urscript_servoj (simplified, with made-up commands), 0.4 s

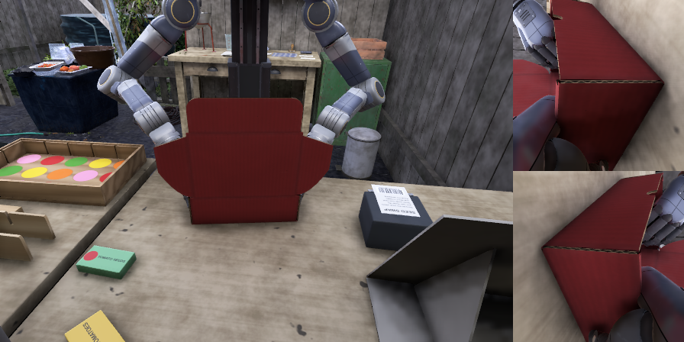R joints 74 44 -106 95 66 -35 -91, 492 -150 24, 68 -3 -73, -3 100 -7, 4, tips 10 38 122, 18 56 124, 3 56 125, -12 56 121, -27 57 109. L joints 71 36 -106 96 53 -31 -77, 490 88 25, 68 0 -73, -4 100 -4, 3, tips 10 -37 122, 21 -55 123, 5 -56 124, -13 -57 121, -28 -58 109. Torso joints 588. Base. Camera 1078 -41 445, -87 6 -49, 5 100 2
right: servoj([1.2953, 0.7762, -1.8520, 1.6573, 1.1572, -0.6106, -1.5847])
right: rq_move(245)
right: set_thumb([0.010, 0.038, 0.122])
right: set_index([0.018, 0.056, 0.124])
right: set_middle([0.003, 0.056, 0.125])
right: set_ring([-0.012, 0.056, 0.121])
right: set_little([-0.027, 0.057, 0.109])
left: servoj([1.2319, 0.6329, -1.8482, 1.6705, 0.9212, -0.5491, -1.3395])
left: rq_move(246)
left: set_thumb([0.010, -0.037, 0.122])
left: set_index([0.021, -0.055, 0.123])
left: set_middle([0.005, -0.056, 0.124])
left: set_ring([-0.013, -0.057, 0.121])
left: set_little([-0.028, -0.058, 0.109])
set_torso([0.588])
set_base([0.000, 0.000, 0.0000])

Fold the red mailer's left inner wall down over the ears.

right: servoj([1.3004, 0.7738, -1.8666, 1.6492, 1.1894, -0.5860, -1.6431])
right: rq_move(254)
right: set_thumb([0.011, 0.070, 0.105])
right: set_index([0.019, 0.039, 0.116])
right: set_middle([0.004, 0.049, 0.121])
right: set_ring([-0.012, 0.055, 0.121])
left: servoj([1.2054, 0.6581, -1.8855, 1.6003, 1.0427, -0.4465, -1.4556])
left: rq_move(254)
left: set_thumb([0.018, -0.062, 0.111])
left: set_index([0.020, -0.047, 0.119])
left: set_middle([0.005, -0.051, 0.121])
left: set_ring([-0.012, -0.052, 0.119])
left: set_little([-0.028, -0.057, 0.108])
set_torso([0.586])
set_base([0.000, 0.000, 0.0003])
